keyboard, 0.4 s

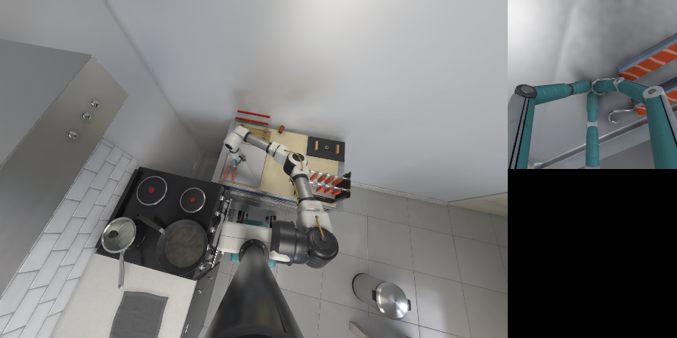R -118 1101 472, 0 100 0, -96 0 -29, 6, tips 0 -9 199, 8 5 200, -8 5 200. Camera 1129, 0 93 36, 100 0 0

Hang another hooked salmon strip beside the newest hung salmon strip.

> x6 thumb 0 3 -1 index -5 -3 -2 middle 5 -3 -2
